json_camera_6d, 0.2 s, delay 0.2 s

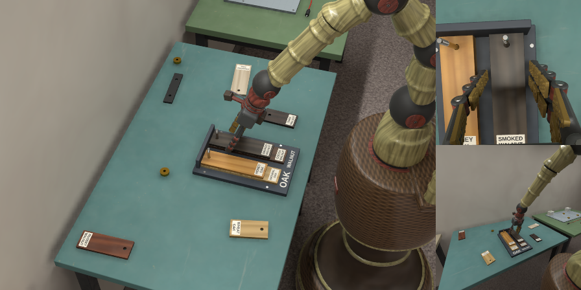R 50 -20 1916, -32 54 78, 30 -72 62, 68. Base. Camera 1487, -1 -65 -76
{"arm": {"position": [0.050, -0.020, 1.916], "rotation": [-0.899, -0.432, -0.064, 0.302, -0.721, 0.624], "gripper": 0.068}, "base": [0.000, 0.000, 0.000]}

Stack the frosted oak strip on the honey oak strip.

{"arm": {"position": [0.050, -0.021, 1.915], "rotation": [-0.899, -0.433, -0.065, 0.302, -0.721, 0.624], "gripper": 0.070}, "base": [0.000, 0.000, 0.000]}
